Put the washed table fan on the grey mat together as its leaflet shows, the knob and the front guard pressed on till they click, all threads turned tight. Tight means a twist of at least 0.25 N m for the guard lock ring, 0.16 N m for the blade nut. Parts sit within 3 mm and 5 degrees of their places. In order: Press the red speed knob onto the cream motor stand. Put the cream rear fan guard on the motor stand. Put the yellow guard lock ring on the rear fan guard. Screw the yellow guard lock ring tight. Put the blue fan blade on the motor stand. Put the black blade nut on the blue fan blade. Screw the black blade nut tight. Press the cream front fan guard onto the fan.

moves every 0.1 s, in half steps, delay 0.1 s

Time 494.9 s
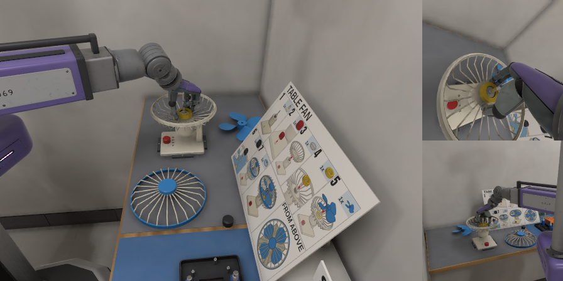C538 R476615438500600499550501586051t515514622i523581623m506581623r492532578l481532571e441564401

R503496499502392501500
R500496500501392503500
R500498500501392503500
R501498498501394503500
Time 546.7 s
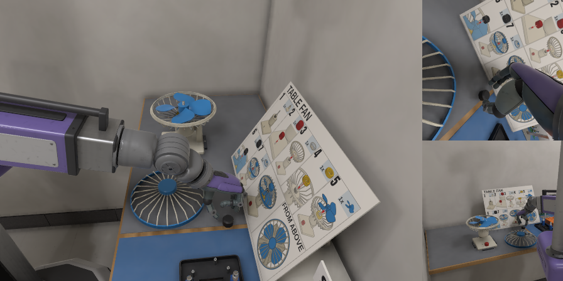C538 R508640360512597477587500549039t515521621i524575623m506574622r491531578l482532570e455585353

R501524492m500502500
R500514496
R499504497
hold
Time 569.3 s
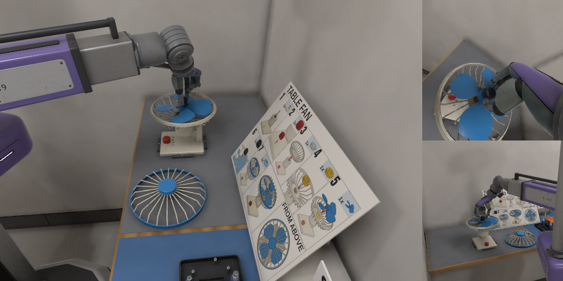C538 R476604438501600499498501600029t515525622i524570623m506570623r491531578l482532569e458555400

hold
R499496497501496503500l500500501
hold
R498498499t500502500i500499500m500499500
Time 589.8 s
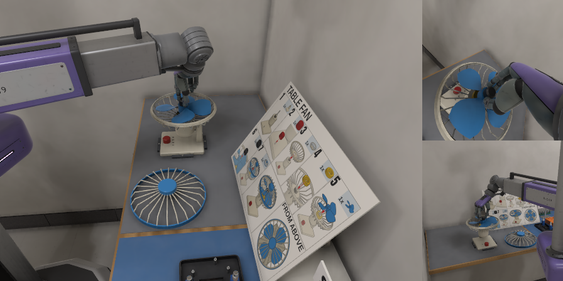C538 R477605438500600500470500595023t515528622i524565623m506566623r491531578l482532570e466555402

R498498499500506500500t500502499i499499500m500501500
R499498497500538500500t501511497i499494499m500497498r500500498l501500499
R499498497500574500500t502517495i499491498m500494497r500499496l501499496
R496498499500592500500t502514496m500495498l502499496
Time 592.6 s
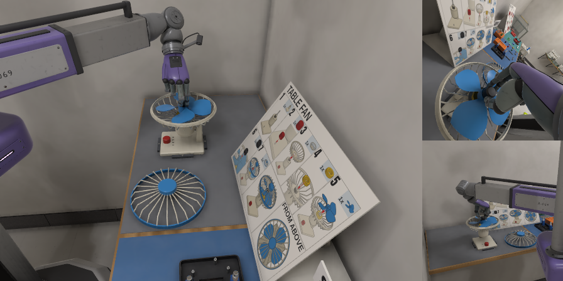C538 R477605438500600500518500402019t514530622i524565623m506564622r492528565l484531556e450556447

hold
Rt503510497i499494499m500496499r500500499
R499496497500494500500t499500500i500499500m500501500r500500501l499500500
R499496497500456500500t500499500i500501500r499500500l500500499
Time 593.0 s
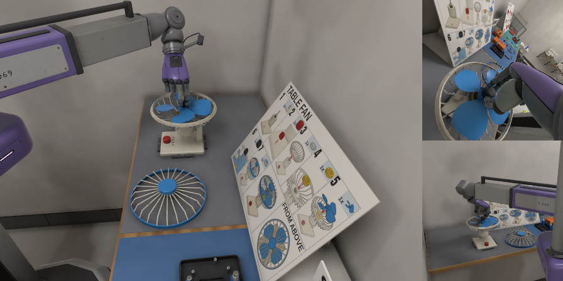C538 R477605438500600500518500402020t515530622i524565623m506564622r492528565l484531556e450556447

R501496498500416500500r500500499l501500500
R499496497500396500500t500500499i500501500m500501500r500500499l501500500
R499498497500392500500t500499500
R499498497500392500500t500498500i500503500m500503500
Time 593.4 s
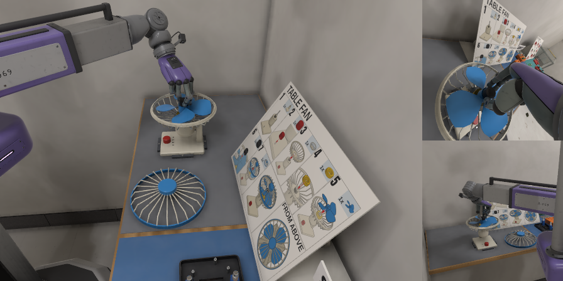C538 R477605438499600499577500436024t515527622i524567623m506566623r492528565l484531555e436555435

R499498497503392499500t500498500
R497498497503390499500m500501500
R497498497503392499500r500501504l500499504
R499498497503392499500m500501500r500501506l499500507
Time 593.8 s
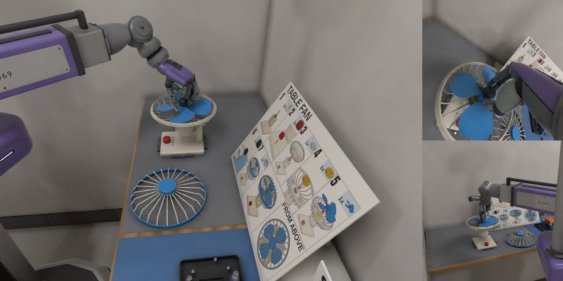C538 R476605438499600499599501512029t515525622i524569623m506568622r492528566l484530556e431555416

R501498496503392499500l499501511
R501498496502392501500r499500503
R501496498504400501500r499501503
R501496498504436500500r499501503l500502505
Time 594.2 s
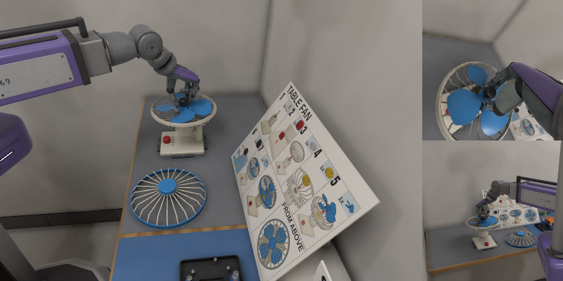C538 R477605438500600498563502578029t515525622i524569623m506570623r492530573l482531566e441555402

R501496498504476500500r500501503
R499498497r500501503
Rr500501502
hold
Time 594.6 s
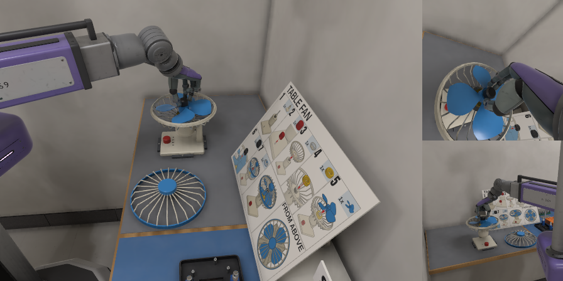C538 R477605438500600500554500584029t515525622i524569623m506570623r491531577l482532569e443555400

hold
R499500497l500500501
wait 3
Rt500503500i500495500m500497500
Rt500505500i500493499m500496500
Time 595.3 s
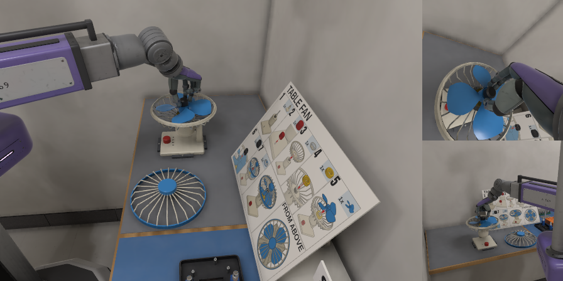C538 R477605438500600500554500584029t515525622i524569623m506569623r491532578l481532570e443556400

Ri500493499m500496500
R499498497500504500500t500499500i499498500m500496500
R499498497500524500500i499500500m500496500
R499498497500546500500t501504499i499498500m500499500l501500500
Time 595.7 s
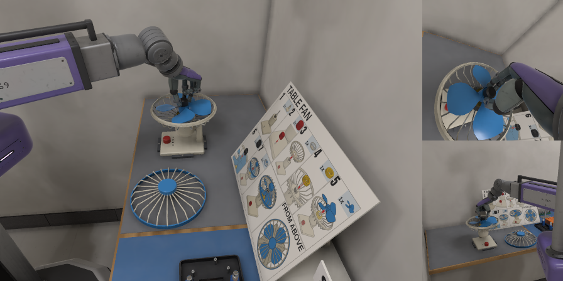C538 R477605438500600500555500583023t515528622i524565623m506565623r491532578l481532570e443556400

R496498499500556500500t502513497i499493499m500496498r500499497l501500498
R496498499500558500500t502520493i499489497m500492496r500499496l502499496
R499498497499560497500t502520493i498489497m500489495r500499496
R499498497499560497500t503520493i498488497m500488495r500499496l502500496
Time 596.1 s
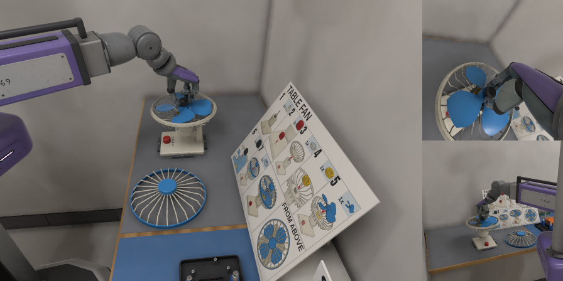C538 R477605438499600500585501552020t515530621i524564623m506565623r492531575l482532567e434556407

R499496497498558499500r500499496l502500496
R499496497500558500500r500499496l501499496
R499496497500558500500r500499496l501499496
R499496497500558500500t503514496i498493499m499491497r500499496l500499496
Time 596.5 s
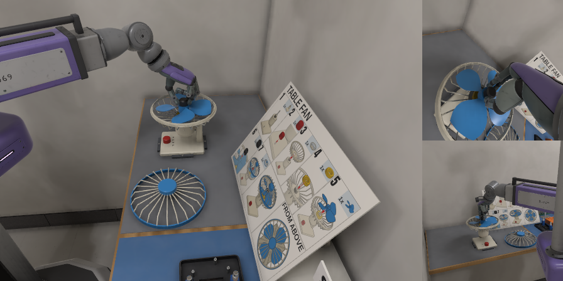C538 R477605438500600500599500517019t514530622i524563623m507565623r492530572l483531563e431556414

R499498497500492500500t504515495i498493498m499490496r500499496
R499498497500468500500t506515495r500499496l500500498
Rr500500496l501501498
R499498497m499490497r500500496
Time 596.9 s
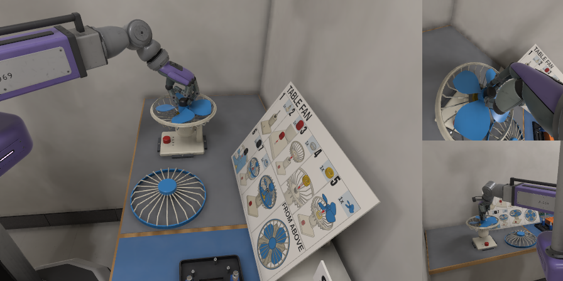C538 R477605438500600500600500509020t515530622i524564623m507565623r492528567l483530559e430556415

hold
Rt502512496i499494499m499492498
Rt501505499i500497500m500497499r500500499
Rt500499500i500500499m500500499r500500501l500500501
R499496497500490500500i499500500m500501499
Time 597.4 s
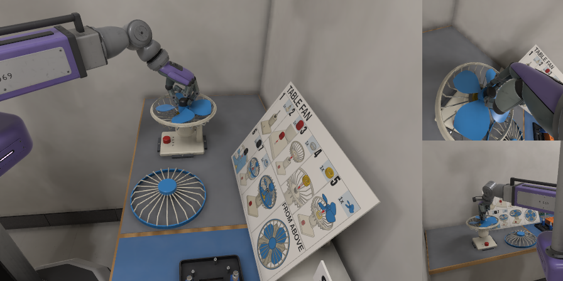C538 R477605438500600500600500509021t515529622i525564623m507566623r492528565l484531557e430556415

R499494497500480500500t500499500i499501500
R499494497500484500500m500501500
Rt500498500i500503500m500503500
Rt500496499i500503499m501504500
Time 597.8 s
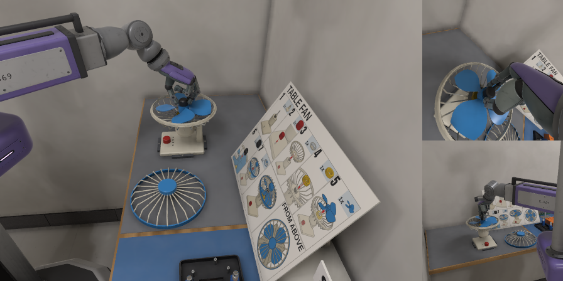C538 R477605438499600500598501519025t515527622i524567623m506568623r492528566l483531557e431555413

Rt500497500i500503499m500502500
Rr500500503l500500502
Rr500500505l499501505
Rr499502508l499500505
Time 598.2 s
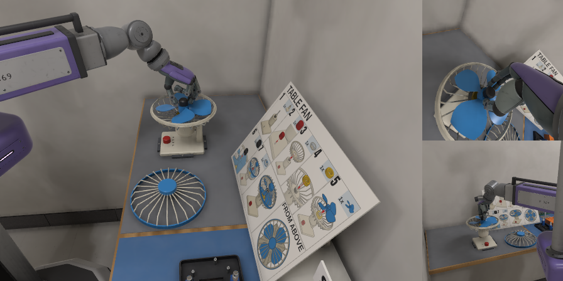C538 R477605438500600500598501519031t515524622i524570623m507570623r492528568l483531558e431555413

Rr499502507l500501509
Rt500502500i500502501r499502506l500501509
Rt500506500i500498501m500496501
Ri500494500m500496500r500501502
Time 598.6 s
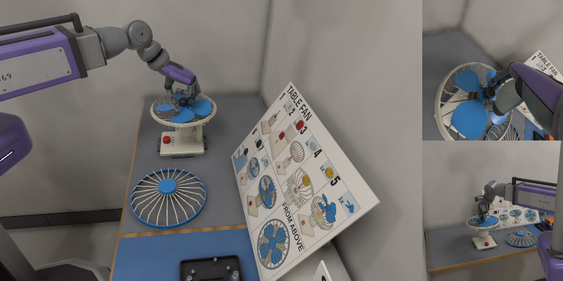C538 R477605438500600500598501519029t515527622i524571623m507569623r491531578l482532569e431555413

Rt500505500i500492500m500495500
R501498498503500499500t500500499i500493499m500494500
Rt501514495i499492498m499493497r500499498
Rt503530487i497486496m499486494r500499496l501499497
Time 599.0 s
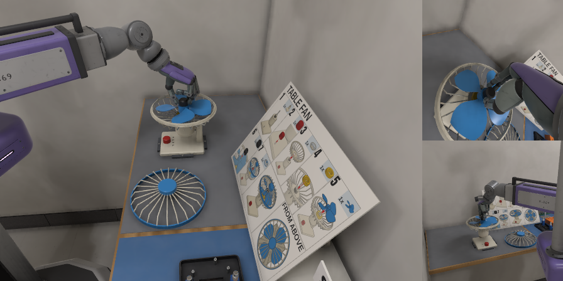C538 R477605438500600501598500519022t515528622i524565623m507565624r491531579l482532570e431555413

Rt506542477i496480493m499481490l501499496
Rt506540478i497480493r500499496
R501496498500506500500t506540478i497479493m499480490r500499496l501499496
R501496498500512500500r500499496l501500496
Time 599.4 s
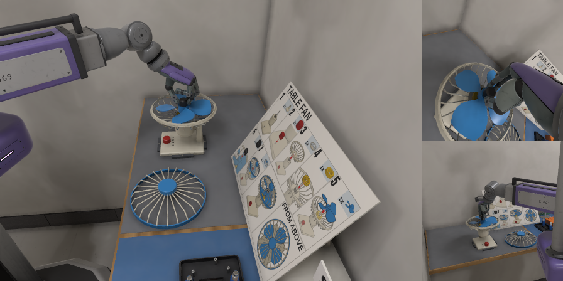C538 R477605438500600501598500517018t515530622i524563623m506564622r491530574l483531565e431556413

R501496498500516500500t506538480i496481494m499482491r500499496l501500496
R499496497500516500500t506534483i497483495m499484493r500499496l501500496
R499496497500516500500t506532485i498485495m499485493r500499496l501500496
R500496496500516500500t507529487i499486496m499486494r500499496
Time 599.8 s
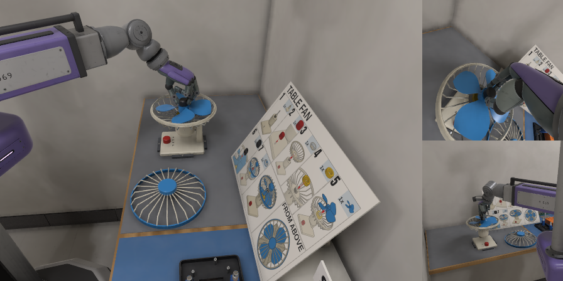C538 R477605439500600501600500507019t512530622i523563623m505565623r492529569l484531559e430556416

R500498496500514500500t508527488i498487496m500487494r500499496l500500498
R500496496500510500500t508526489i498488497r500500496
R501496496500508500500i497489497m500487495
R501496496500506500500i497488497r500500497
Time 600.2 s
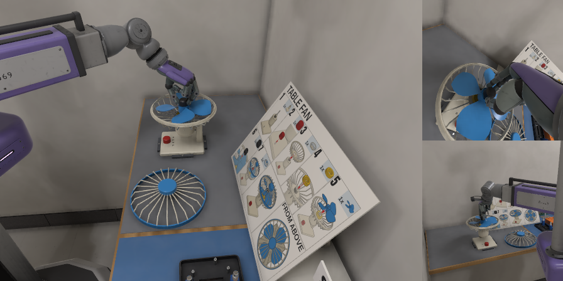C538 R477605438500600501600500499019t512530622i525563623m506565623r492528566l484531557e430556417

R501496498498506499500t508526489r500500497
R500496496500506500500
R500498496500506500500
R500498496500506500500
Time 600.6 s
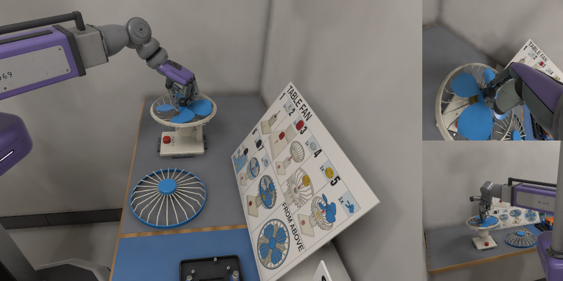C538 R477605438501600501600499496019t513530622i524563623m506565623r492528565l483531556e430556418

R501498498500508500500t508527488m500486494r500501498
R500496496499508502500
R500496496499506502500
R500496496500506500500
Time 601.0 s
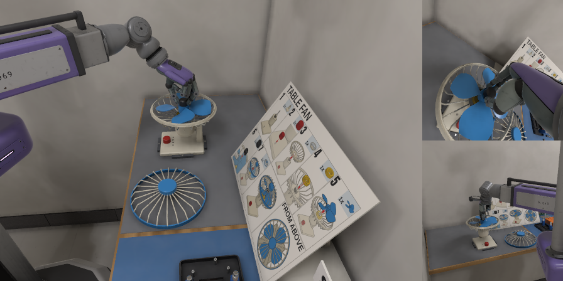C538 R477605438500600500600500491019t513530622i524563623m507565623r492529564l483531556e430556420

R500496496500506500500
R500498496500506500500
R500496496500508500500
R500496496499508502500t509528488
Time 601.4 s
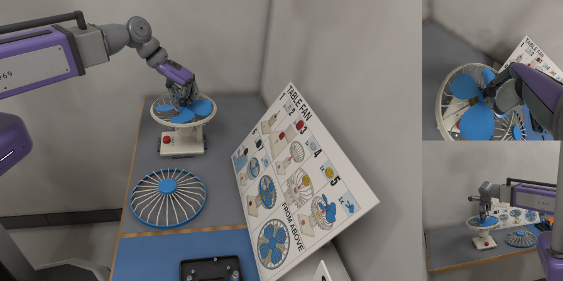C538 R477605438501600500599499487019t513530622i524563623m507566623r492529564l483531556e430556421

R500496496499506502500
R500496496500506500500
R500496496500508500500
hold
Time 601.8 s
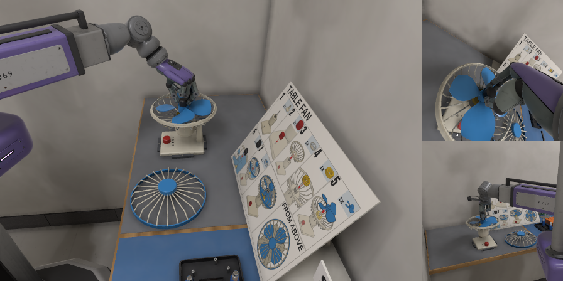C538 R477605438501600500599499483019t515530622i524563623m507565623r492529564l483531556e430556422

R499496497501506503500
R499496497501508503500
R500496496500508500500
R500496496500508500500
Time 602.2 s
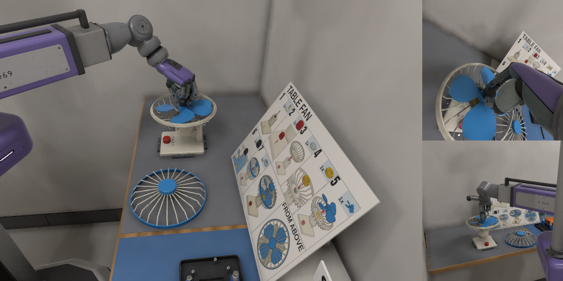C538 R477605439500600500598500480019t514530622i524562623m507566623r492529564l483531556e430556423

R500496496500508500500
hold
R499496497499506502500
R499496497499508502500
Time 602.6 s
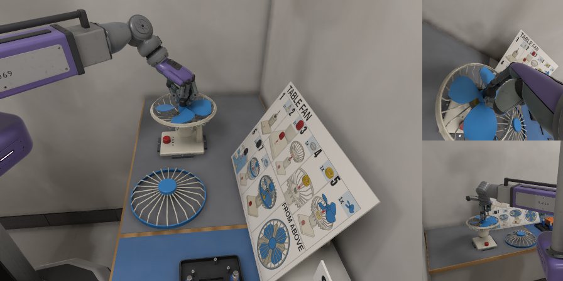C538 R477605438500600500597500476019t514530622i524562623m507565623r492529564l483531556e430556424

R499498497500498500500
hold
hold
hold
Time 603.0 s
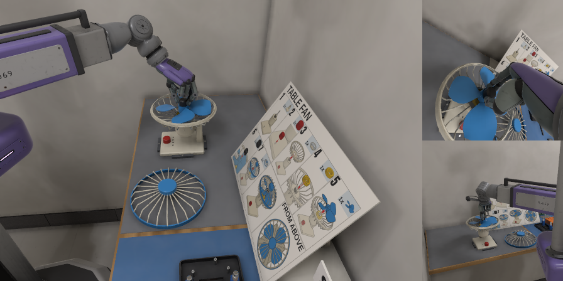C538 R477605439501600500597499477019t515530622i524563623m507565623r492529564l483531556e430556423

hold
Rt506520492i498492498m499490496
Rt502506498i499498499m500497499r500500499l500500501
Rt500499500i500501500m500501500r500500501l499500500
Rr499500500l501500500
Ri500501500m500501500r500500499l501500500
R499494497500502500500t500500499m500501500r500500499
R499470497500508500500t500498500i500503500m500503500
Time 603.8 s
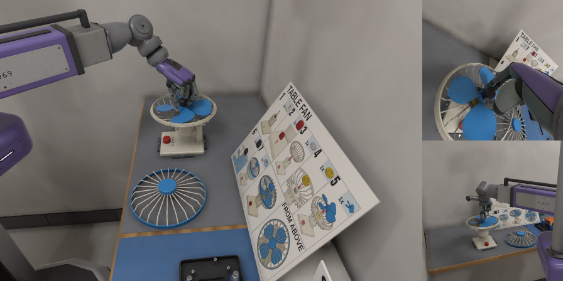C538 R477605438501600500597500477024t514527622i524565623m507567623r492529565l483531556e430555423

R500444496500516500500t501493499i499507500m500507500r500500503l500501504
R498430482500526500500t501491500i499510500m500510500r499501506l500500505
R495436466500534500500t500491500i500511500m500511500l499501510
R493460450500538500500t500491500i500511500m500511500l500500505
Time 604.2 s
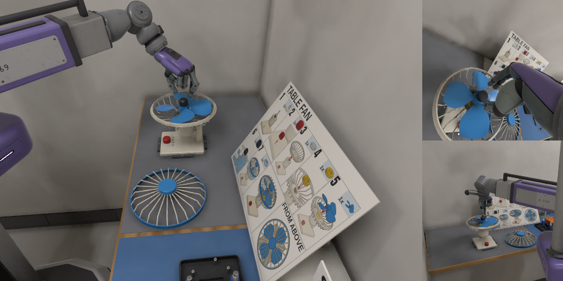C538 R477595437501600500594499466037t515521622i524572623m507574623r492529568l483531559e431548425

R490490439500538500500t500490500i500511500m500511500r500501503l500500506
R489514426500538500500t500491500i500509500m500509500r500501503l500500505
R489528419499538502500m500505500r500501503
R488536417499538502500m500501500r500501503
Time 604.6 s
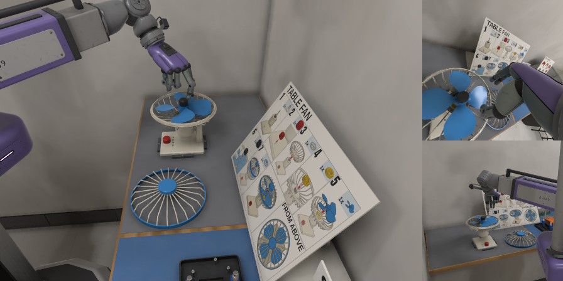C538 R475593422501600501579500438065t515509622i524587623m507589623r492531575l482531567e432546418

R488538417499538502500r500501503l500501502
R488538417497538501500
R489540415497540501500l500501502
R488538417500538500500
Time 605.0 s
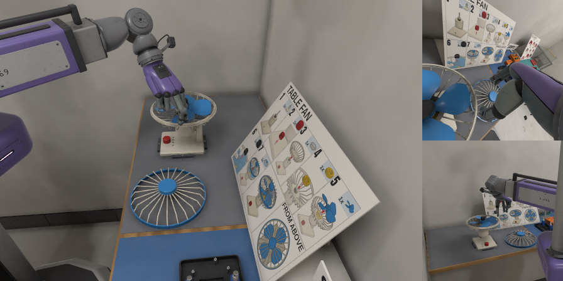C538 R473600407500600501561500421067t515507622i524588623m507589623r492532578l482531569e433551411

R488538417500538500500
R488538417497538501500
R489542419497538501500
R490556430500536500500
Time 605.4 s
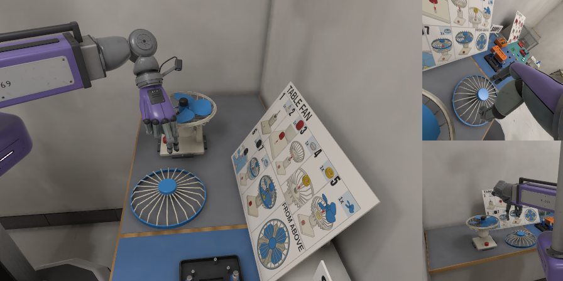C538 R470610388500600500533500406067t515507622i524588623m507589623r492532578l482532570e436560398

R492568446500534500500
R495564468499526502500
R499550487499514502500
R499526497500506500500
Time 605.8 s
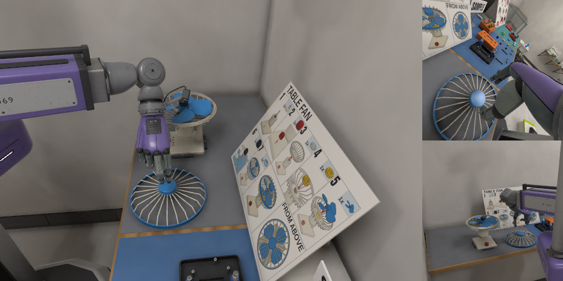C538 R469622378500600501513501401067t515507622i524588623m507589623r492532578l482532570e439569393

R498508499
hold
hold
hold
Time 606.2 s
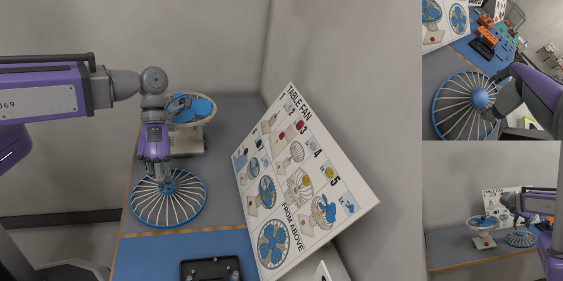C538 R469625378500600501511501401067t515507622i524588623m507589623r492532578l482532570e440572394

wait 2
R500514500
R499530502498498499500
R499536502
R499530502
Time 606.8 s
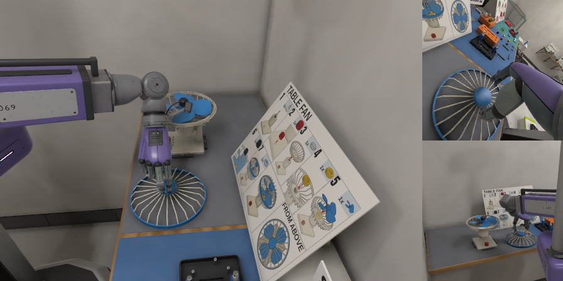C538 R469631379500600500512500401067t515507622i524588623m507589623r492532578l482532570e440576394

R500526500
R499522497
R499512497
hold
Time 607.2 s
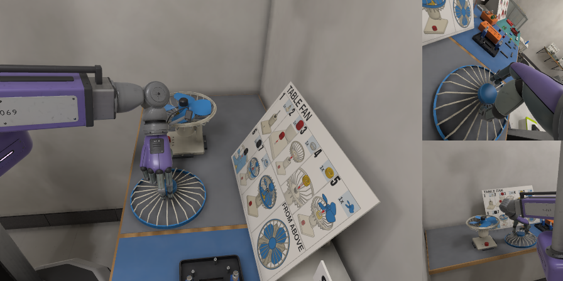C538 R469635379500600500512500401067t515507622i524588623m507589623r492532578l482532570e440580395

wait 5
Rt500503500i500497500m500496500
Rt500506500i500494500m500493500
Rt500509500i500491500m500490500
Rt500510500i500490500m500490500
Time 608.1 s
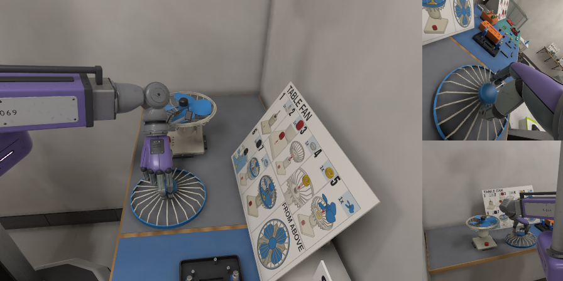C538 R469635379500600500512500401060t515510622i524585623m507585623r492532578l482532570e440580395

Ri500489500m500490500
Rt500503500i500496500m500495500
R498500499t500499499m499498499
Rt501508498i499496499m499495498r500499496l501500498
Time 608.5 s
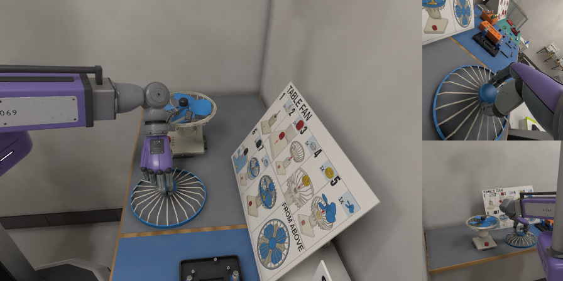C538 R469635379500600500512500401045t515516622i524576623m507576623r492532578l482532570e440580395

Rt501517496i499491498m499491497l502499496
Rt501519497i499491499r500499496
Rt502520496i499488499m500489498r500499496l502500496
R499498497m500488498r500499496l502500496
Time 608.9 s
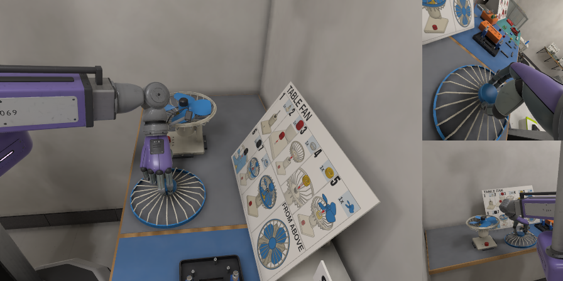C538 R469636379500600500512500401043t515517622i524575623m506575622r492531575l483531567e440580395

Rt501520495r500499496l501499496
Rt501521495m500489497r500499496l501499496
hold
R499486497r500499496l500500497
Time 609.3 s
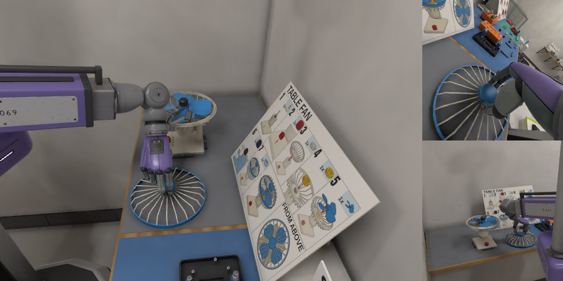C538 R469635379500600500512500401043t515517622i524574623m506574623r492530571l484530561e440580395

R499462497500498500500
R500434500500494500500r500499496
R499410502500492500500r500500496l500501499
R497400501500492500500
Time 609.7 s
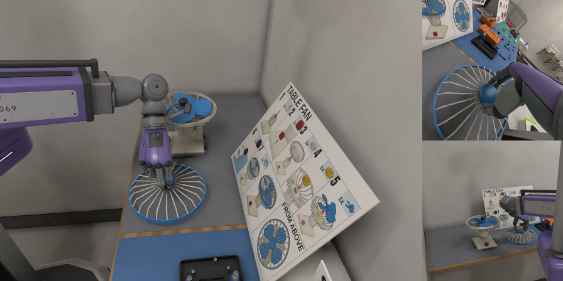C538 R469625379500600500514500401043t515517622i524574623m506574623r492528567l483530558e439570394

R497396503500492500500
R497398509500490500500
R494398517500488500500
R490404528500486500500
